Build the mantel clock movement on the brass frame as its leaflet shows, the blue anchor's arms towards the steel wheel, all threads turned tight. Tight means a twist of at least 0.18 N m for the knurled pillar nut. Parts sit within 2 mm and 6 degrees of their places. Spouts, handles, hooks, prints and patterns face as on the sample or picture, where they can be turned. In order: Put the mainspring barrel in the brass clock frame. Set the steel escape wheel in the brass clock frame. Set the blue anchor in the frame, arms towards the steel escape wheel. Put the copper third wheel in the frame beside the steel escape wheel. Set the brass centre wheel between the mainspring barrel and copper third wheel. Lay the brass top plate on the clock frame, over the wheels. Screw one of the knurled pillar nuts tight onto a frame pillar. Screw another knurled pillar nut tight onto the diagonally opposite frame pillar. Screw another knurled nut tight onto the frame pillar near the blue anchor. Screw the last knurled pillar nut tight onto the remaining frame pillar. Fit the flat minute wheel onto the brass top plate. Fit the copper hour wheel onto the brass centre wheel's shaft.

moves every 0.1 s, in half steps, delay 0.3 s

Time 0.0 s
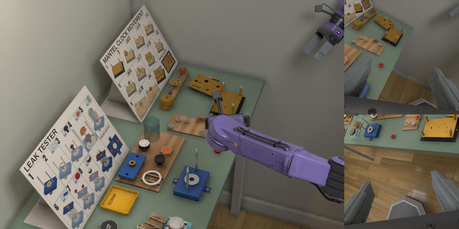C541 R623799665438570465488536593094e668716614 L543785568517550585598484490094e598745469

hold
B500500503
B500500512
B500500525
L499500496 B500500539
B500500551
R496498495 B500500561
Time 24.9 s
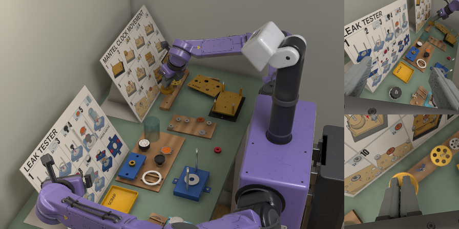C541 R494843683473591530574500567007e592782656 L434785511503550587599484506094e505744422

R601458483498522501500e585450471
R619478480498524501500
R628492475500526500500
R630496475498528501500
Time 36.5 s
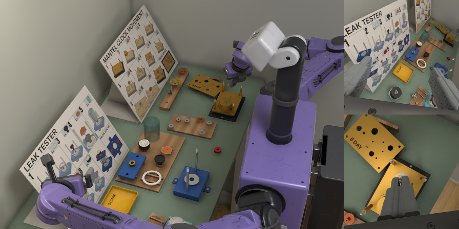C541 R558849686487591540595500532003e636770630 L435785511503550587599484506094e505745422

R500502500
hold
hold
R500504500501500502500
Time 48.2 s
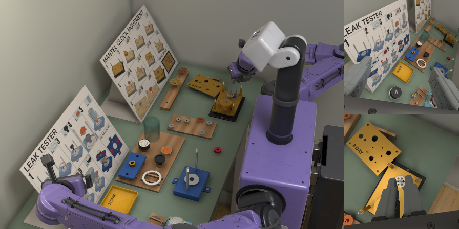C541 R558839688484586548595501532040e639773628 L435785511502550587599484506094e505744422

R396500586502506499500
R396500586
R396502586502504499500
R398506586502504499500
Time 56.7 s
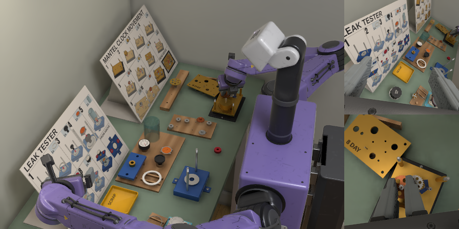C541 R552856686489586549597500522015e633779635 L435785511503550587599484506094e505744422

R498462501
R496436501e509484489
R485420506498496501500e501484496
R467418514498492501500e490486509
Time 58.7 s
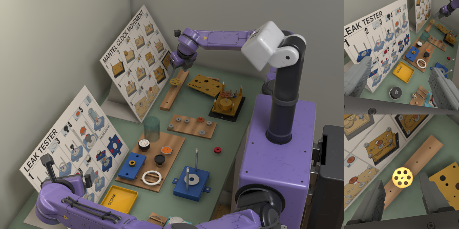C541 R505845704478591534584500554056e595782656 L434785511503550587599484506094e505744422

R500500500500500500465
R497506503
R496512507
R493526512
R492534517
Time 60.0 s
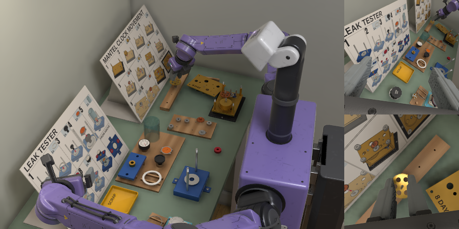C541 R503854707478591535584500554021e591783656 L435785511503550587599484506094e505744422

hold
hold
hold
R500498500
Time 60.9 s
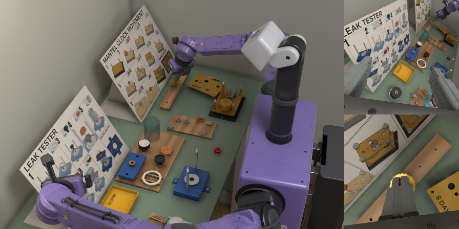C541 R503854706478591535584500554001e591783656 L434785511503550587599484506094e505744422

R500470500
R502480499
hold
hold
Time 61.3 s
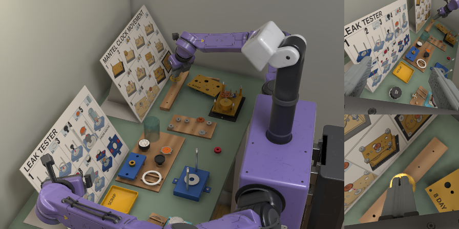C541 R503849706478591535584500554001e592783656 L435785511503550587599484506094e505744422

hold
R500490500
R502476499
R509452495
R519434488500504500500
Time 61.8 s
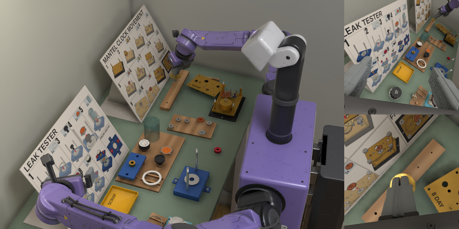C541 R503847706478591535584500554001e593782656 L435785511503550587599484506094e505744422

R545430475500508500500
R570438463500512500500e573488479 Le500502500
R594454450500514500500
R607466444500516500500
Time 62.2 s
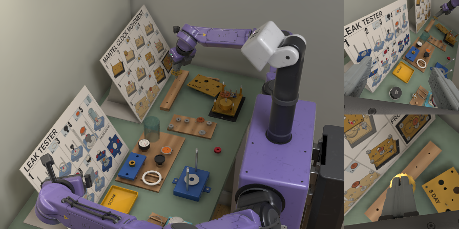C541 R505840706478591535584500554001e595782656 L434785511503550587599484506094e505744422

R614472440500516500500
R616476439500518500500
R615476437499518498500
R613480438499518498500e597490426
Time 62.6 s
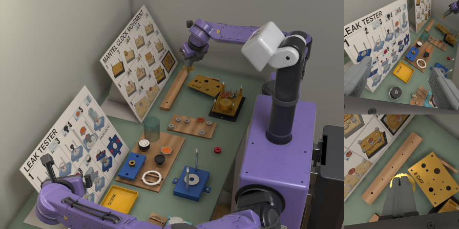C541 R518831699480591537588500548001e609780651 L434785511503550587599484506094e505745422

R608490442498516499500e588490422
R599508446498516499500e578494423
R579536458498512501500e560500433
R558562469500510500500
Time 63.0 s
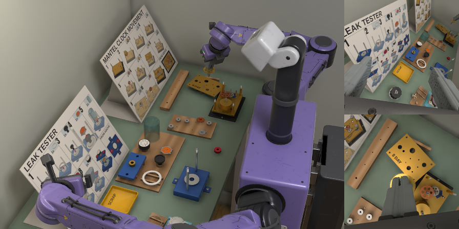C541 R538827689484591539592500538001e627779641 L435785511503550587599484506094e505745422

R532582482
R514584492
R503570497
R502550499
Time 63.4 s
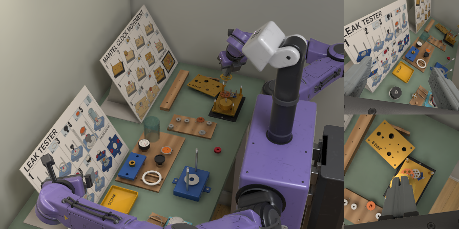C541 R552831681486591540595501531001e638779629 L435785511503550587599484506094e505744422

R500526500
hold
hold
hold
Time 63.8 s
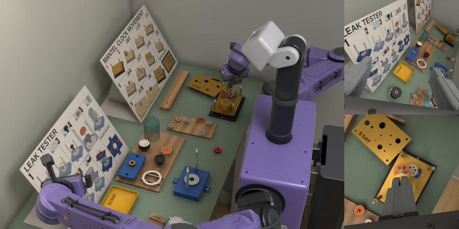C541 R554844680487591540595500530001e639781628 L434785511503550587599484506094e505744422

R502510499
R501518498498498499500
R501526498
R500528500
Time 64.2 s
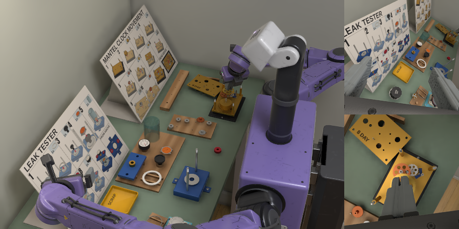C541 R554845680487591540595500530001e639781628 L434785511503550587599484506094e505744422

R500526500
R500520500
R500514500
R500510500
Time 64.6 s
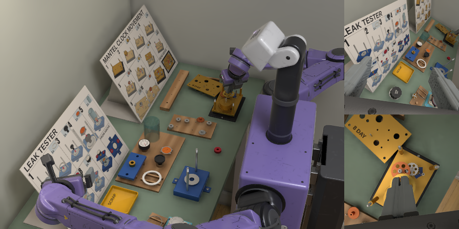C541 R554850680487591539595500531001e638782629 L435785511503550587599484506094e505744422

R500506500
hold
hold
R500502500500500500512
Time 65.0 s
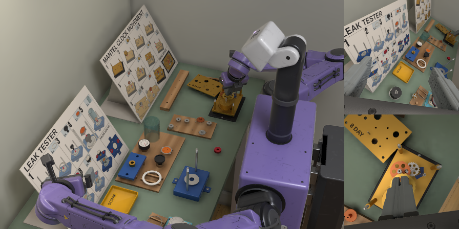C541 R554852680487591539595500531001e638782630 L435785511503550587599484506094e505744422

hold
hold
hold
R500498500
R499486498
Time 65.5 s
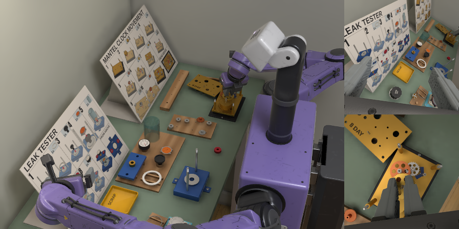C541 R554852680487591539595500531013e638782630 L435785511503550587599484506094e505745422

R500472500
R497444503498498499500
R491424511495492497537
R478422523488482495500
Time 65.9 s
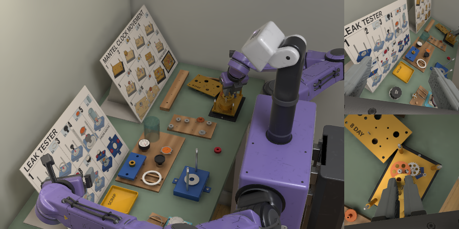C541 R554851680487591539595500531013e638782630 L435785511503550587599484506094e505744422

R466438535483472492500
R455462544479464492500
R451484547476460490500
R450498550478460488500
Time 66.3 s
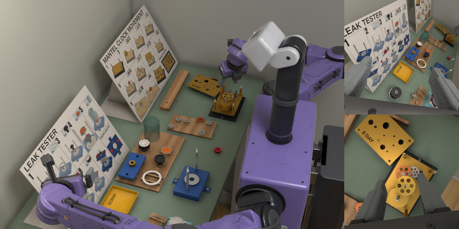C541 R552840682487593535593500537050e637781630 L435785511503550587599484506094e505744422

R454504549477460486500
R454504549479460485500
R456508550480458483500
R456522550482460482500
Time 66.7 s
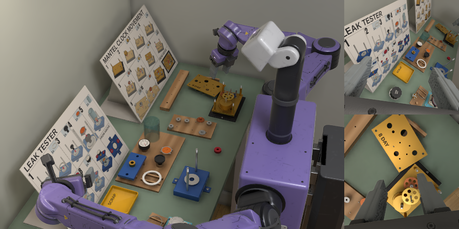C541 R543837691488598517581500559050e624779643 L435785511502550587599484506094e505744422

R460542547485462484500
R467566537488470487500
R478582525493480490500
R491574513498490494500
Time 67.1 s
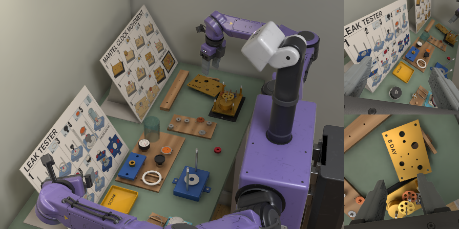C541 R536840700496600503565500576050e608779652 L435785511502550587599484506094e505744422

R497556505
R502530501
hold
hold
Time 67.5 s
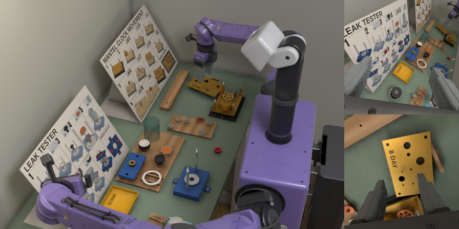C541 R533852703500600500557500582050e599781655 L434785511503550587599484506094e505744422

hold
R500500500
R500502500500500500468
R500512500
R500524500
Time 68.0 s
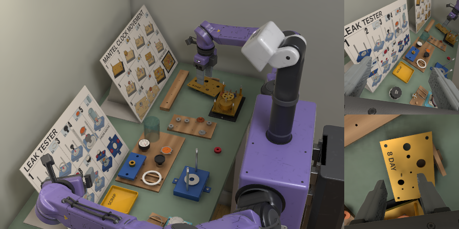C541 R533854703500600500557500582050e599782655 L434785511503550587599484506094e505744422

R500538500
R500544500
R500542500
R500532500
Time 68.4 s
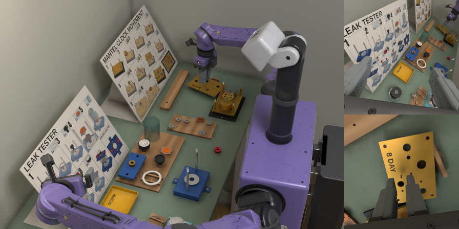C541 R533857703500600500558500582018e599782655 L435785511503550587599484506094e505744422

R500518500
hold
hold
R500500500500498500482
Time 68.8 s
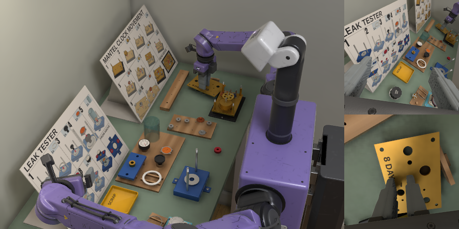C541 R533863703500600500557500582018e597783655 L434785511503550587599484506094e505744422

hold
hold
hold
hold
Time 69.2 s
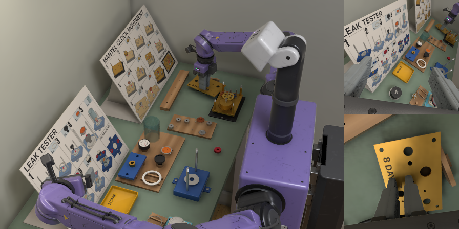C541 R533864703500600500557500582002e597783655 L435785511503550587599484506094e505744422

R499494498
R499486498
R500480500
R500478500
R500484500
R500488500
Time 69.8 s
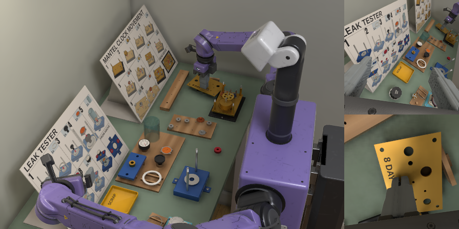C541 R533862703500600500557500582002e597783655 L434785511503550587599484506094e505745422

hold
hold
hold
R499488498
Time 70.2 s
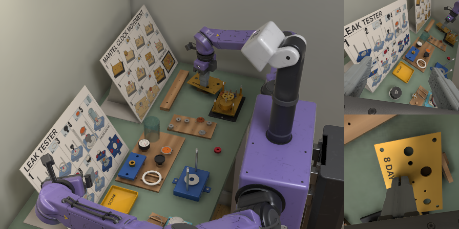C541 R533860703500600500557500582002e598782655 L435785511503550587599484506094e505744422

R499472498
R500444500
R501420498500498500500
R503402495500490500500
R505400490500480500500
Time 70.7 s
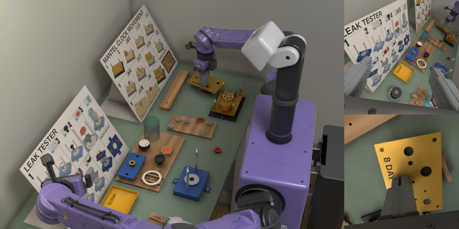C541 R533859703500600500557500582002e598782655 L434785511503550587599484506094e505744422

R508418485500468500500e519486494 Le502500499
R511442482500460500500
R511468482499456498500
R511482482500454500500
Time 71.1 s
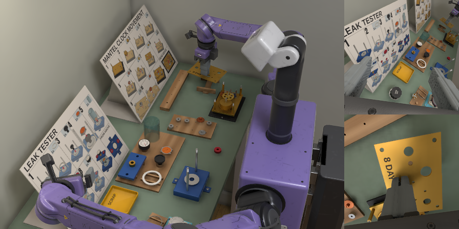C541 R533844702500600500553500585002e602781654 L435785511503550587599484506094e505744422

R511490482500454500500
R511494480500454500500
R511494480500454500500
R511496480500454500500
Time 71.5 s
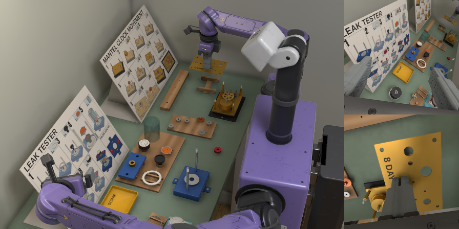C541 R535837700500600500531500595002e605779653 L435785511503550587599484506094e505745422

R511496482500454500500
R513496482500454500500
R511496480500454500500
R513494480500454500500
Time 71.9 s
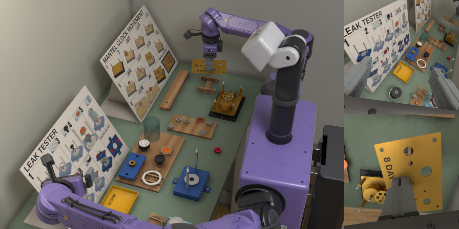C541 R537836696500600500500500600002e609778651 L434785511503550587599484506094e505745422

R511494480500454500500
R511494480500454500500e516488491
R511496480500454500500e514486492
R511496480500454500500
